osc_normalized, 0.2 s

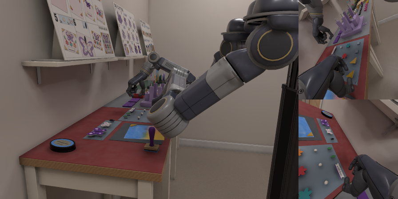R 551 -366 899, 0 1 -100, 82 58 0, 12, tips 17 28 107, 17 67 108, 6 43 74, -10 40 66, -21 39 59. L 374 -204 843, 2 -3 -100, -62 78 -3, 12, tips 17 -28 106, 18 -66 108, 6 -43 74, -10 -40 66, -21 -39 60. Base. Camera 255 761 1144, 19 -96 -22, -98 -20 1

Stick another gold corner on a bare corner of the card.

[0.000, 0.000, 0.000, 0.000, 0.000, 0.000, 0.73, 0.000, 0.000, 0.000, 0.000, 0.000, 0.000, 0.000, 0.000, 0.000, 0.000, 0.000, 0.000, 0.000, 0.000, 0.000, 0.002, 0.000, -0.056, 0.007, -0.012, -0.015, 0.74, 0.000, 0.000, 0.000, 0.000, 0.000, 0.000, 0.000, 0.000, 0.000, 0.000, 0.000, 0.000, 0.000, 0.000, 0.000, 0.000, 0.000, 0.000]
